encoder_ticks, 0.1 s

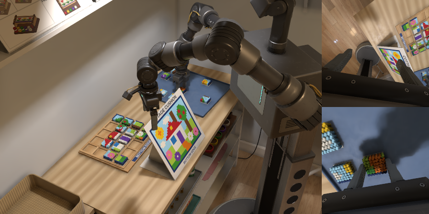R joints 23 90 -89 85 -24 5 -37, 173 -697 27, 0 0 -100, -82 -57 0, 49. L joints 136 -13 -139 83 -31 50 -166, 536 -20 435, 0 0 -100, 0 -100 0, 110. Torso joints 847. Base. Camera 786 1043 1330, -21 -76 -61, -96 29 -3
2308,3069,1031,3011,1778,2101,1629,49,3596,1895,463,2998,1701,2619,163,110,847,0,0,2048

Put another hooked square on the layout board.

2309,3073,1033,3014,1775,2101,1628,39,3596,1895,463,2998,1701,2619,163,110,847,0,0,2048
